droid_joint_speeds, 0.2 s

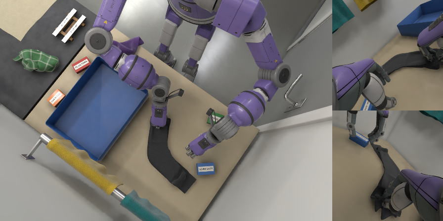R joints 89 7 -108 90 28 -62 87, 461 114 18, 2 0 -100, 94 34 2, 0, tips 15 38 124, 22 52 126, 4 52 125, -13 47 122. L joints 33 50 -15 104 55 -64 -3, 489 292 84, 0 -1 -100, -92 39 0, 40, tips 15 -19 124, 21 -75 125, 4 -75 125, -12 -75 122. Torso joints 484. Base. Camera 581 199 1302, -13 -7 -99, -47 88 0

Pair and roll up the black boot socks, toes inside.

[0.08, 0.03, 0.07, 0.07, 0.27, -0.04, -0.13, 1.00, 0.000, 0.000, 0.000, 0.000, 0.000, 0.000, 0.000, 0.000, 0.000, 0.000, 0.000, 0.000, 0.00, 0.00, 0.00, 0.00, 0.00, 0.00, 0.00, 0.58, 0.000, 0.000, 0.000, 0.000, 0.000, 0.000, 0.000, 0.000, 0.000, 0.000, 0.000, 0.000, 0.000, 0.000, 0.000, 0.00]
